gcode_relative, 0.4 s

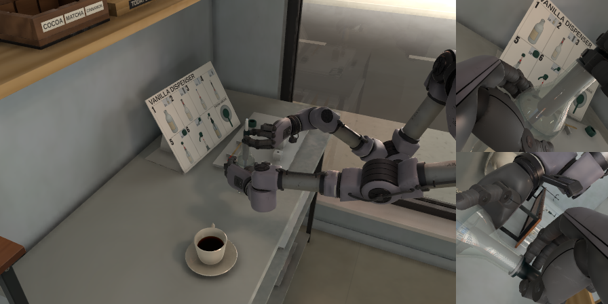R 639 -200 998, 99 -10 -1, 10 99 -3, 19, tips 12 29 124, 22 63 126, 5 63 125, -12 43 55, -28 41 51. L 648 -202 895, -27 -93 -26, -96 28 0, 57, tips 15 -10 124, 24 -82 125, 5 -83 125, -14 -84 122, -34 -77 109. Base. Camera 694 895 1694, 1 -82 -57, -100 -1 0

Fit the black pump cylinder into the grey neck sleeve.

T1 G91 G1 X-36.5 Y-28.0 Z0.1 A5.3 B3.4 C-7.4 S43.3
T1 M100 (thumb) 2.2 -12.4 0.0
T1 M100 (index) 1.4 14.1 -1.0
T1 M100 (middle) 0.0 13.9 0.0
T1 M100 (ring) 0.0 -3.4 7.8
T1 M100 (little) 0.9 -2.4 6.5
T2 G91 G1 X0.0 Y0.0 Z0.0 A0.0 B0.0 C0.0 S42.4
